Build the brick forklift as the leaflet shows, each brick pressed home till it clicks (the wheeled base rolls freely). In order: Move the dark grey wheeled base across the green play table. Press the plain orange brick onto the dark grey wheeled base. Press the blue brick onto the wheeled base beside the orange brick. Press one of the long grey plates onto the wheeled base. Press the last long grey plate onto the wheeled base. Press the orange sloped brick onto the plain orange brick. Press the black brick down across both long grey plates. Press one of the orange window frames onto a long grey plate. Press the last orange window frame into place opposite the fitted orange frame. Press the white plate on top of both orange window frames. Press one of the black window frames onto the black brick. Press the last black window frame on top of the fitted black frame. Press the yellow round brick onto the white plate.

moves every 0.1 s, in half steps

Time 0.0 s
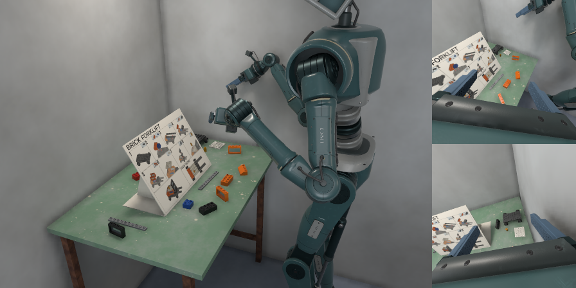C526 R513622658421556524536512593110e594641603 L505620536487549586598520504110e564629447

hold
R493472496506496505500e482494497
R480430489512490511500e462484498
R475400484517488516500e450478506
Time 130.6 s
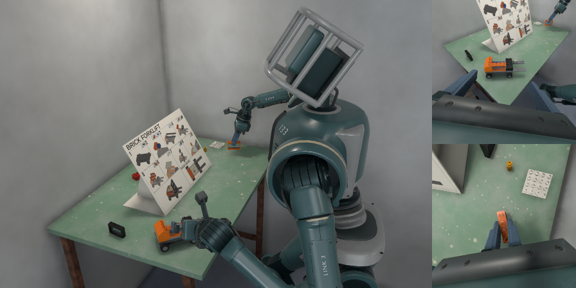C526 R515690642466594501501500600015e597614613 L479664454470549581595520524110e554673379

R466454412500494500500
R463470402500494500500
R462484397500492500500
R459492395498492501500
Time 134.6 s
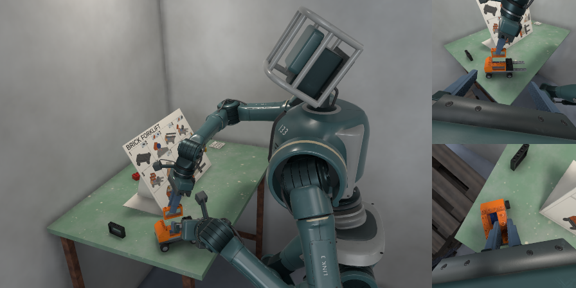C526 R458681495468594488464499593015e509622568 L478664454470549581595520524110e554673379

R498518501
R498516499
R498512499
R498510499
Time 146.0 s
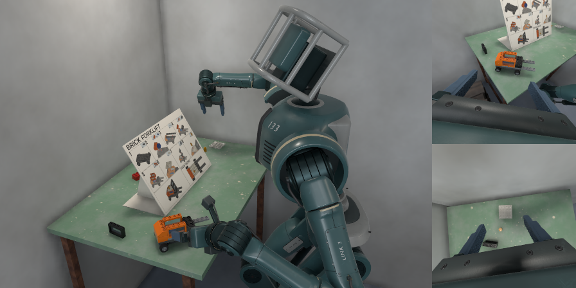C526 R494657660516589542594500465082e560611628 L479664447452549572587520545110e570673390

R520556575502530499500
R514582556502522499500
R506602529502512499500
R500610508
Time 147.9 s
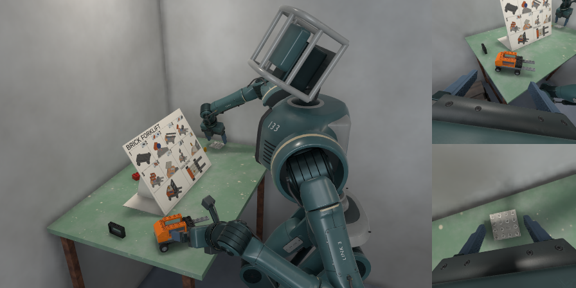C526 R497700671522589540588500452082e548617627 L479664447452549572587520545110e570673390

R499528502
R498520501
R500510500
R500504500
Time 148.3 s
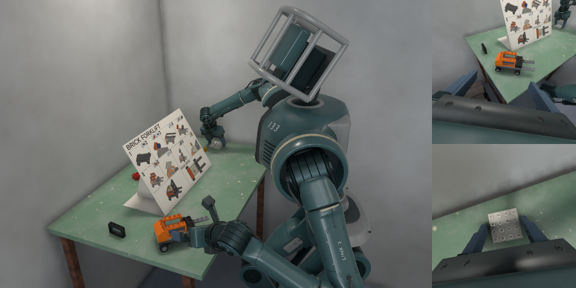C526 R496704671522589540587500451073e546618627 L479664447452549572587520545110e570673390

hold
R500500500500500500460
R500500500500500500460
R500500500500500500460
R500500500500500500460
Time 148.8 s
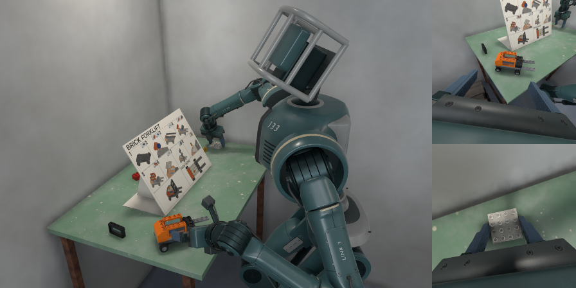C526 R496704671522589540587500451063e546618627 L479664447452549572587520545110e570673390

R500500500500500500490
R500500500500500500490
R500500500500500500490
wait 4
R500476500
R500448500
R501416502
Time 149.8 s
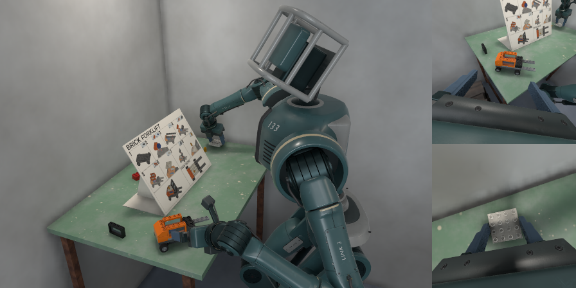C526 R496699671522589540587500452063e548617627 L479664447452549572587520545110e570673390

R500400500
R500388500
R502386499
R500388494500496500500
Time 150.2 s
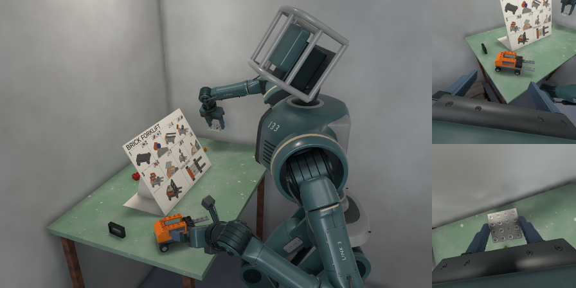C526 R496676671522589540588500452063e555613628 L479664447452549572587520545110e570673390

R496394480500492500500
R490416451499480498500
R484442421501470498500
R479466406502464499500
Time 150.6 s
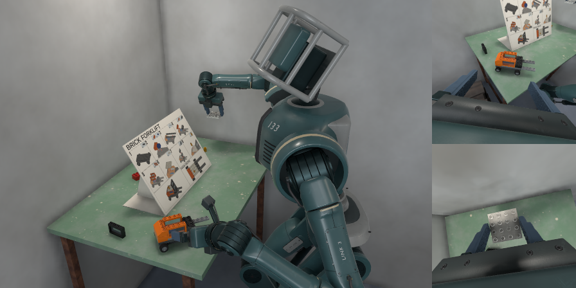C526 R494658661516589543593500464063e559612628 L479664447452549572587520545110e570673390

R478484402500462500500
R477496400498460499500
R477502400498460499500
R477502398498460501500
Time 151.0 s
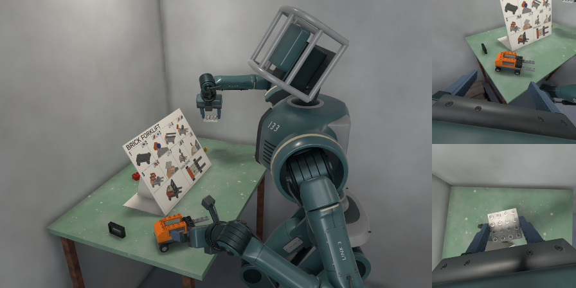C526 R490656641504589546600500491063e561611628 L479664447452549572587520545110e570673390

R477502398500460500500
R477500400500460500500
R477502400498462499500
R479502398498462499500
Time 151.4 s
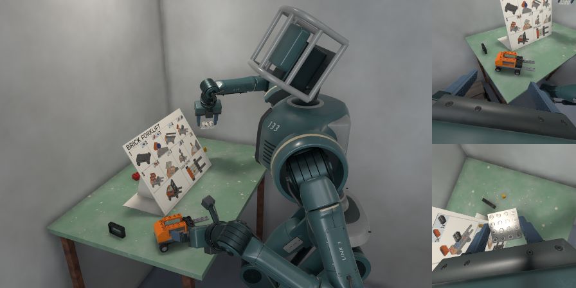C526 R485656620491589545598500520063e557612628 L479664447452549572587520545110e570673390

R479500398500460500500
R477500400500460500500e453496495 Le498500501
R477500400498462501500
R477498398498462501500
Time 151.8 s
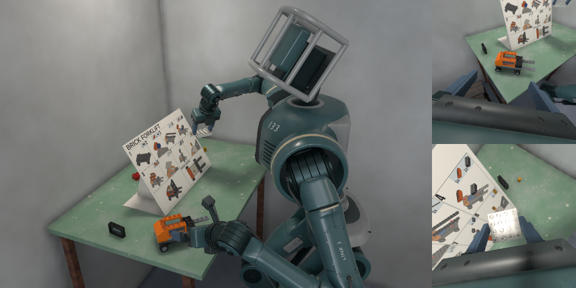C526 R480656599478589541588500547063e547611627 L479664447452549572587520545110e570673390

R480502395500460500500
R479502398500460500500
R479500398498460501500
R481500397498462499500
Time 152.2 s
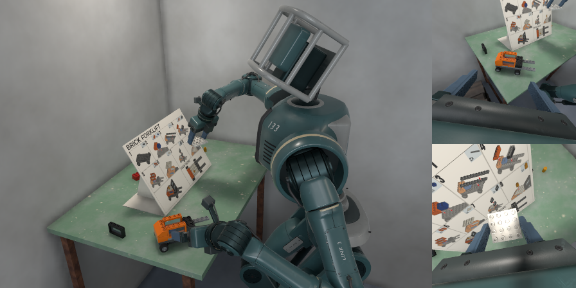C526 R475656577468589533571500570063e532611623 L479664447452549572587520545110e570673390

R481500397500462500500e420490463
R480500395500460500500
R480498395498460501500
R481500397498460501500
